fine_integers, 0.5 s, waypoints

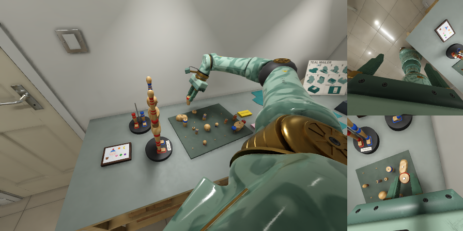R 473 -542 163, 20 37 -91, 87 -49 -1, 26. L 417 199 380, 0 0 -100, 0 -100 0, 110. Base. Head -46 42. Camera 135 -60 551, 52 -53 -67, -72 -70 0
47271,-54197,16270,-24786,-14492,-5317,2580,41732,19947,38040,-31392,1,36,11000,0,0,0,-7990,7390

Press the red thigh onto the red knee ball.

59931,-41748,24086,-24789,-14499,-5330,36,41746,19959,38042,-31402,0,40,11000,1,2,0,-7986,7391
